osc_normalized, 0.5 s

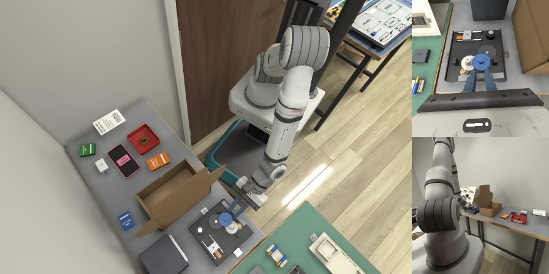R 554 187 896, 68 -11 -73, -16 -99 0, 19. Camera 785 235 1819, -39 -30 -87, -60 80 0

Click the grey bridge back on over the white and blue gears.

[-0.001, -0.003, 0.113, 0.000, 0.000, 0.000, 1.00]
